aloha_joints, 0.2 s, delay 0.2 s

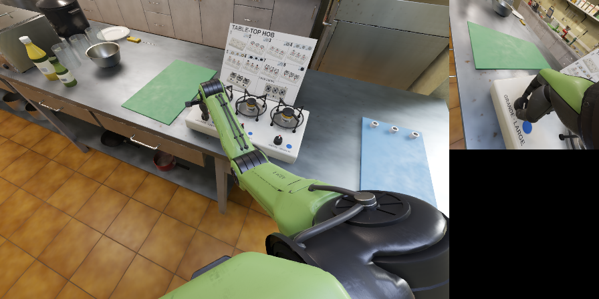R joints 40 6 67 -70 7, 695 -218 87, 0 0 -100, 99 -16 0, 16, tips 15 25 124, 15 68 125, 6 45 63, -10 42 56. Torso joints 807. Base. Head -26 54. Camera 116 -32 672, 52 -25 -81, -44 -90 0
[0.696, 0.097, 1.165, -1.222, 0.124, 0.17, 0.015, 0.025, 0.124, 0.015, 0.068, 0.125, 0.006, 0.045, 0.063, -0.010, 0.042, 0.056, 0.807, 0.000, 0.000, 0.000, -0.451, 0.951]

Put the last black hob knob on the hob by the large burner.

[0.696, 0.097, 1.165, -1.223, 0.124, 0.23, 0.015, 0.020, 0.124, 0.016, 0.072, 0.126, 0.006, 0.045, 0.063, -0.010, 0.042, 0.056, 0.807, 0.000, 0.000, 0.000, -0.450, 0.951]
